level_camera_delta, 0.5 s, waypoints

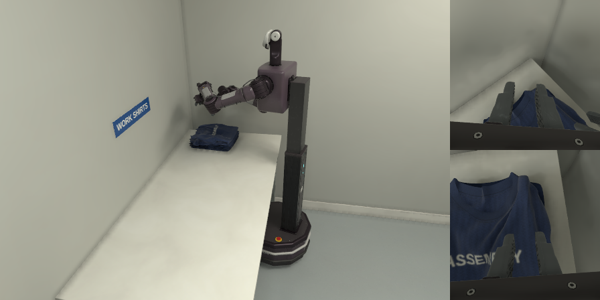R -129 905 2338, -41 91 12, 28 0 96, 24. L -238 799 2281, -41 68 61, 84 1 55, 24. Base. Camera 1909, -2 47 88, 100 4 0

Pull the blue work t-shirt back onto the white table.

R499500499 L457588455490450483500 B500500500
